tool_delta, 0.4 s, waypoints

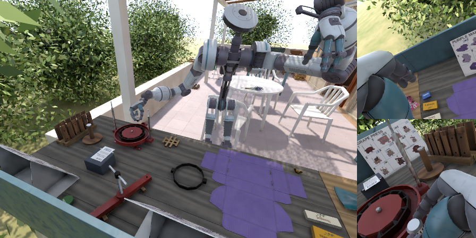R -303 651 1137, 29 57 -77, -94 1 -34, 13, tips 21 35 153, 23 81 155, 9 56 79. L 548 109 668, 0 100 0, 13 0 99, 119, tips 21 14 152, 30 -130 154, 6 -130 154. Base. Camera 743, 2 49 87, 100 -4 0

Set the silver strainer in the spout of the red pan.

R538474504474500518487t501514496i502486496m500499501 L500500500 B500500500
